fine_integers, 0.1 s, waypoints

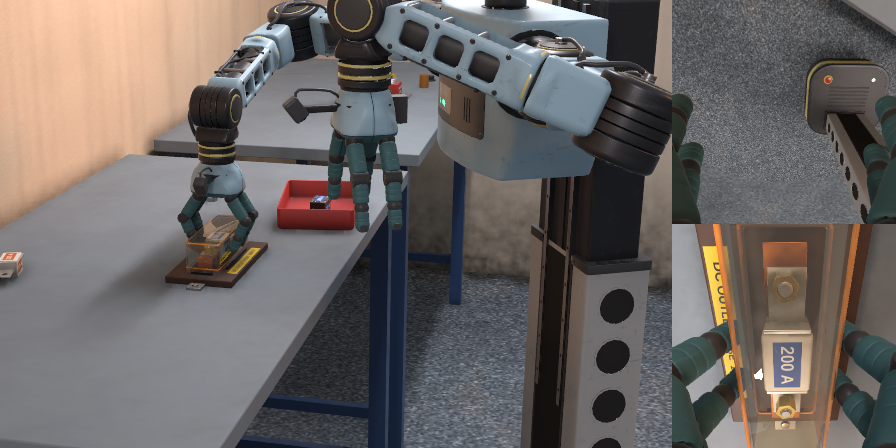R 455 -187 893, 1 0 -100, 89 -45 1, 49, tips 19 -31 130, 19 34 131, -19 34 131, -19 -31 130. L 361 360 1106, 0 0 -100, 0 -100 0, 112, tips 19 66 131, 19 -66 131, -19 -66 131, -19 66 131. Base. Camera 686 1547 1466, -23 -93 -30, -97 24 0
45533,-18667,89341,26712,16412,81,4888,1858,-3115,12986,1857,3393,13079,-1857,3386,13088,-1857,-3131,13048,36126,35970,110593,-31412,0,10,11170,1855,6610,13105,1857,-6606,13105,-1857,-6606,13105,-1857,6613,13102,0,0,0

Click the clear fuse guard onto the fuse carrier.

45510,-18691,88108,26806,16483,63,3354,1866,-312,12083,1857,-1209,10982,-1857,-1115,11092,-1857,1069,11151,36254,35927,110555,-31404,-1,14,11170,1855,6610,13105,1857,-6606,13105,-1857,-6606,13105,-1857,6613,13102,-29,-4,1
